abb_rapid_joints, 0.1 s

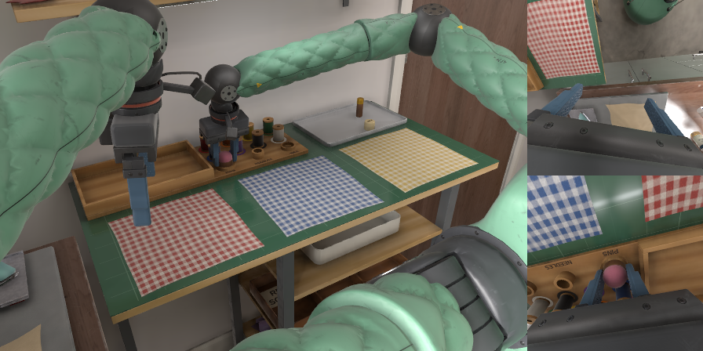R joints 107 9 -102 91 -83 79 -98, 764 189 36, 18 0 -98, 2 100 0, 38. L joints 36 121 -6 135 126 -95 105, 378 470 253, 3 7 -100, -94 34 0, 110. Torso joints 514. Base. Camera -142 564 574, 75 -40 -52, -49 -87 -4
T_ROB_R: MoveAbsJ [107.2,9.1,-102.2,91.0,-83.5,78.9,-98.3], vmax, fine, tool0;
T_ROB_R: g_MoveTo 38.5;
T_ROB_L: MoveAbsJ [35.8,120.6,-5.8,135.0,126.1,-95.0,104.8], vmax, fine, tool0;
T_ROB_L: g_MoveTo 110.0;
Set_torso [514.0];
Set_base [0.0,0.0,0.0];

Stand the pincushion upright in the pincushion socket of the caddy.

T_ROB_R: MoveAbsJ [107.2,9.2,-102.2,91.0,-83.5,78.8,-98.3], vmax, fine, tool0;
T_ROB_R: g_MoveTo 50.5;
